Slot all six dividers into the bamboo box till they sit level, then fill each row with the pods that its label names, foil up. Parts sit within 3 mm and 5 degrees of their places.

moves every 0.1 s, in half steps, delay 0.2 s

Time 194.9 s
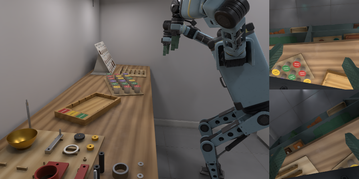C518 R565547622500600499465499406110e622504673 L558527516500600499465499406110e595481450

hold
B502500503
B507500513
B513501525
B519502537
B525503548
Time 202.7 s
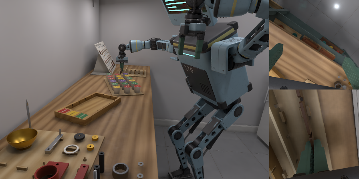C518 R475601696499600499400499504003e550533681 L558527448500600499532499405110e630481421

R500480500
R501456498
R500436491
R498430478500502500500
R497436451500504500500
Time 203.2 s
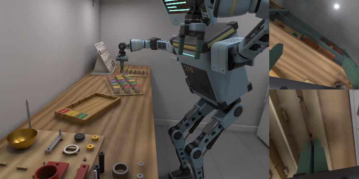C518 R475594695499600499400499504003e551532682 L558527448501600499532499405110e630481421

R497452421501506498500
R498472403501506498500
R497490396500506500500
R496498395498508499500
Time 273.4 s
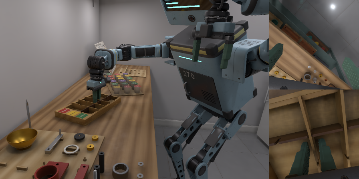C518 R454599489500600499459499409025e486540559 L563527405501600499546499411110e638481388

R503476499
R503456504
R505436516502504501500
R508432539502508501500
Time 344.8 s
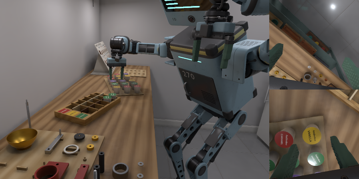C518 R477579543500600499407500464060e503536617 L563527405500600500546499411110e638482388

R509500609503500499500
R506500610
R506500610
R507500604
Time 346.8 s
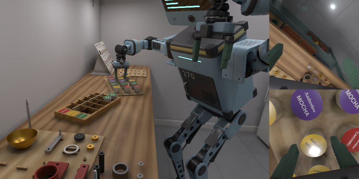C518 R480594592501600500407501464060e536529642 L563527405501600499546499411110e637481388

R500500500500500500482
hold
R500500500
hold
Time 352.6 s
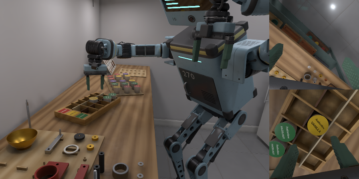C518 R453579493499600499408499460060e485537563 L563527404501600500546499411110e638481388

R520500609500490500500
R520500609501490498500e521494605
R520502609501490498500
R520500609501490498500
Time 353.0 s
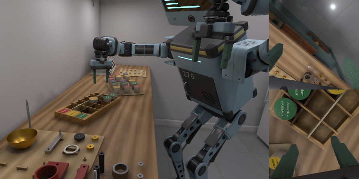C518 R457578517499600499412499453060e488537587 L563527405501600500546499411110e638481388

R520502609501490498500
R518500610502490501500
R519500608502490501500
R520500609501490498500
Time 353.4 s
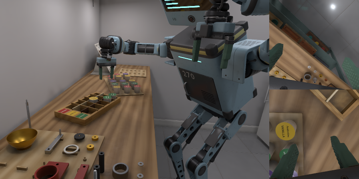C518 R461578538499600499415499448060e494537603 L563527405501600500546499411110e638481388

R520500609501490498500
R520500609501492498500
R521500607501492498500
R520500606501490498500
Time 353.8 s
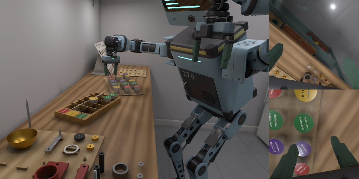C518 R466578564499600499419499441060e511535626 L563527405501600500546499411110e638481388

R520500609501490498500
R520500609500490500500
R519500604500490500500
R519500595503492499500
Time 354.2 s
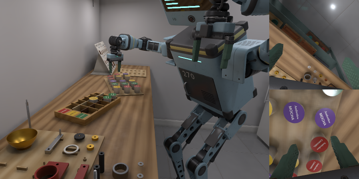C518 R471578588499600499424498435060e529530639 L563527405501600500546499411110e638481388

R515500581503494499500e554492522
R511500563500494500500e542496516
R508500541e525502509
R504500518e510500503
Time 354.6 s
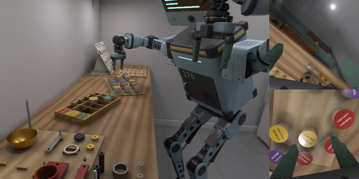C518 R474579604499600499427499431060e539528643 L563527405501600500546499411110e637482388

hold
hold
hold
R500526500
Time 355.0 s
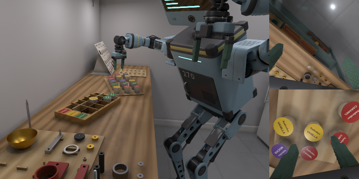C518 R474579608499600499428499431060e542528645 L563527404501600500546499411110e637481388

R501552498
R501560498
R500554500
R500544500
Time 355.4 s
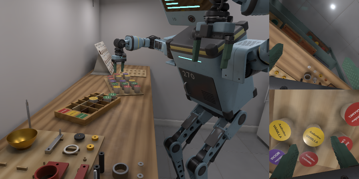C518 R474586608499600499428499431060e542528645 L563527405501600499546499411110e638481388

R500532500
R500516500
hold
R502500501
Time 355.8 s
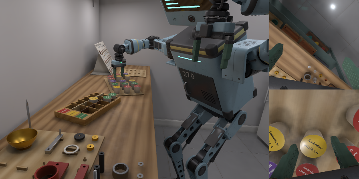C518 R474594608499600499428499431060e541528644 L563527405501600499546499411110e638481388

R502500501500498500482
R500500500
hold
hold
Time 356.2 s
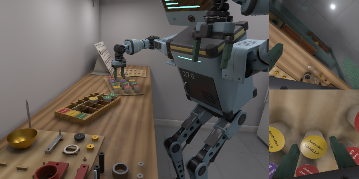C518 R475595608499600499428499430049e542528644 L563527405501600499546499411110e638481388

hold
R500500500500500500497
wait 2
R500478500
R499456497500502500500
R498438487
R494430469500504500500
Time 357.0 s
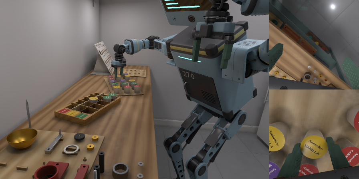C518 R474591608499600499428499430044e542527645 L563527405501600499546499411110e637481388

R489442437500508500500
R485462410500510500500
R482484395500510500500
R481496392500510500500
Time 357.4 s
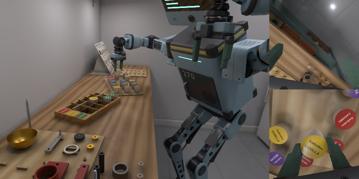C518 R473578598499600499425498433044e534529642 L563527405501600499546499411110e637481388

R482502390500510500500
R482502390500512500500e417516443
R482500390498512499500
R480500391499510502500
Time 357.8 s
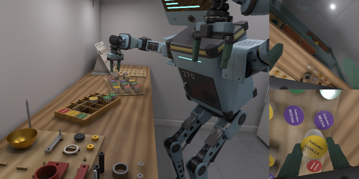C518 R470577577499600500421499439044e521532634 L563527405501600499546499411110e637481388

R482502390500510500500
R482502390500510500500
R482500390497512501500e442506418
R484500391497512501500e448502415
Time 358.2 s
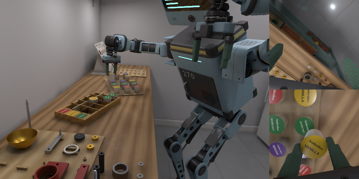C518 R465577550500600500416500446044e500536614 L563527405501600499546499411110e637481388

R482500390500510500500e452502408
R482502390500510500500
R481502392499510502500
R483500393499510502500
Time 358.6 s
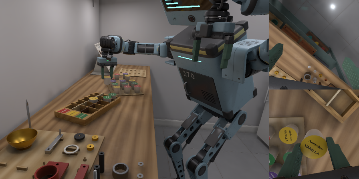C518 R462577529500600500412500453044e492537599 L563527405501600499546499411110e637481388

R486500401500510500500
R487500411499508502500
R489502428499506502500
R491500445499506502500
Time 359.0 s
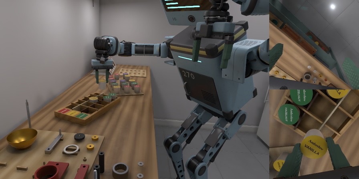C518 R458577506500600500408500460044e486537577 L563527405501600499546499411110e637481388

R495500472
R498500492
hold
hold
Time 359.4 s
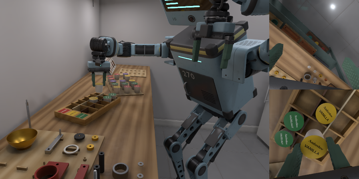C518 R456577494499600500407499464044e485536564 L563527404501600499546499411110e637481388

R502528501
R502556501499500497500
R502564501
R502556501
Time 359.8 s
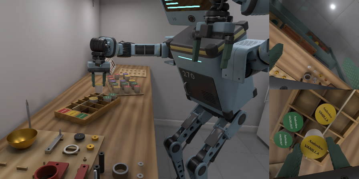C518 R456579494499600499407499464044e485537565 L563527405501600499546499411110e638481388

R503542499
R503528499
R500514500
hold
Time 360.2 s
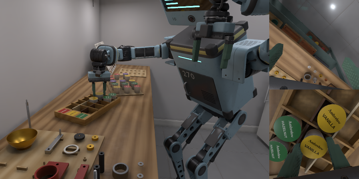C518 R457592494500600499407500464044e486544566 L563527405501600499546499411110e638481388

hold
R500500500
R500500500502500501515
hold
R500500500500500500500
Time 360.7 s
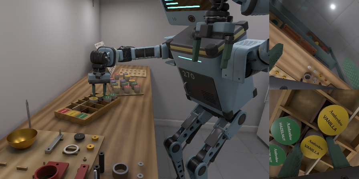C518 R457593494500600499407500464044e486544566 L563527405501600499546499411110e638481388

hold
R500496500
R500480500
R501460503
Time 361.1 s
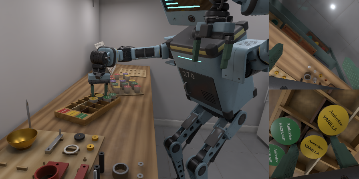C518 R457593494500600500407500464059e486544565 L563527405501600499546499411110e638481388

R505444516
R510438535
R518450562
R525470589
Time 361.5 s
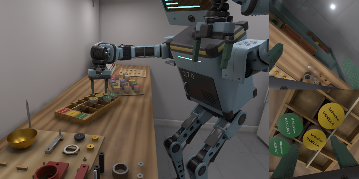C518 R457584497500600500407499464059e485539569 L563527404501600500546499411110e638481388

R527488601
R529498602
R530500603
R530500603e540490602
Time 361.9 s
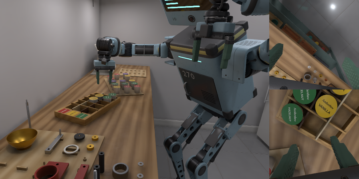C518 R462578513499600499407499464059e487538584 L563527405501600500546499411110e638481388

R529500605
R529500605
R532502604
R530500603
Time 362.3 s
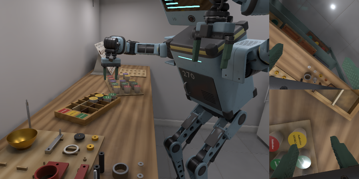C518 R469578536499600499407499464059e496537607 L563527405501600500546499411110e638481388

R530500603
R530498603
R530500603
R530500603
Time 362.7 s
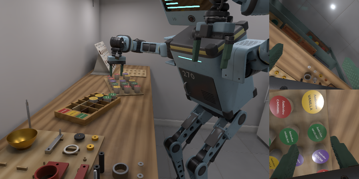C518 R476578561500600499407499464059e515534630 L563527405501600500546499411110e638481388

R529498605
R530498603e594478544
R530500603e597486539
R530500603503500499500e591486529
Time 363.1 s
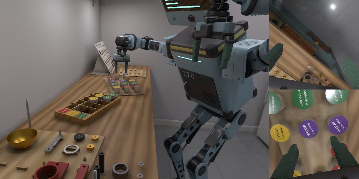C518 R482578581500600499407499464059e531529640 L563527405501600500546499411110e638481388

R528500595
R525500584
R520498568
R516500550
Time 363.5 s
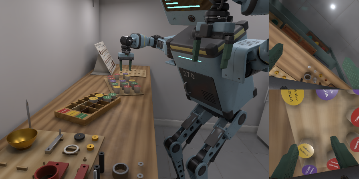C518 R489578605500600499407499464059e555525648 L563527405501600500546499411110e638481388

R508500527
hold
R500500500
hold
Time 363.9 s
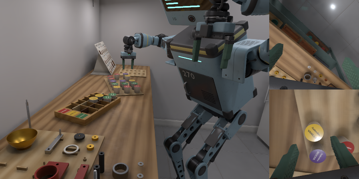C518 R492578614500600500407499464059e560524648 L563527405501600500546499411110e638481388

R500504500
R500526500
R499550497e496506500
R499560497e496508500
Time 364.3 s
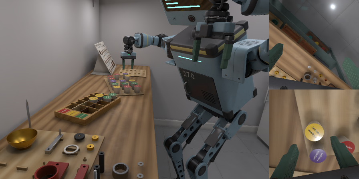C518 R492579614500600500407499464059e560524648 L563527405501600499546499411110e638481388

R498556499e496506500
R500544500
R500530500
R500516500
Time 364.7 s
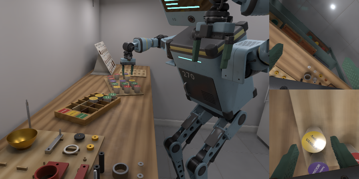C518 R492592613500600500407500464059e559525648 L563527405501600500546499411110e637482388

hold
hold
R500500500500500500483
hold
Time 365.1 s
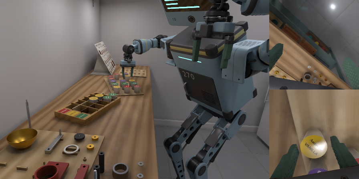C518 R492595613500600500407500464059e559525648 L563527405501600499546499411110e637482388

hold
R500500500500500500497
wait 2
R500480500
R499458497
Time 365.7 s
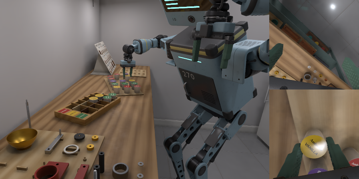C518 R492595613500600500407500464044e559525648 L563527405501600499546499411110e637482388

R498438487
R492430473
R482442445e456514497
R475462416
